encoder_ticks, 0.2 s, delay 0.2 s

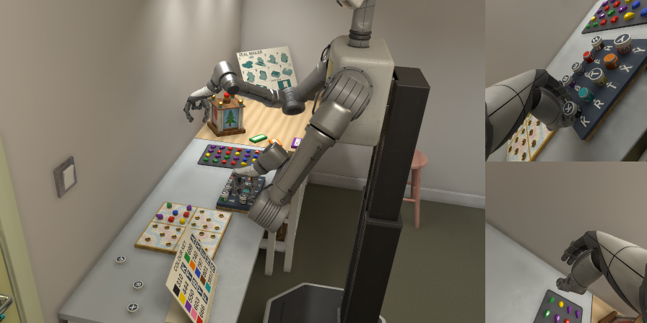R joints 24 37 -24 114 23 -86 40, 638 -281 252, 0 0 -100, 100 0 0, 39, tips 14 23 134, 25 78 135, 7 78 136, -11 44 71. L joints 26 20 -88 111 -13 -87 75, 389 -39 63, 7 11 -99, -94 35 -2, 27, tips 15 -27 134, 26 -71 136, 7 -69 136, -11 -47 60. Torso joints 877. Base. Camera 159 1407 990, 14 -87 -47, -98 -19 4
2324,2467,1777,3348,2313,1067,2499,39,14,23,134,25,78,135,7,78,136,-11,44,71,2348,2276,1041,3309,1896,1061,2904,27,15,-27,134,26,-71,136,7,-69,136,-11,-47,60,877,0,0,2048

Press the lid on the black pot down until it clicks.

2324,2467,1777,3349,2313,1067,2499,39,14,23,134,25,78,135,7,79,136,-11,44,71,2350,2276,1047,3323,1900,1050,2898,41,14,-22,134,26,-79,136,7,-78,136,-11,-45,67,877,0,0,2048
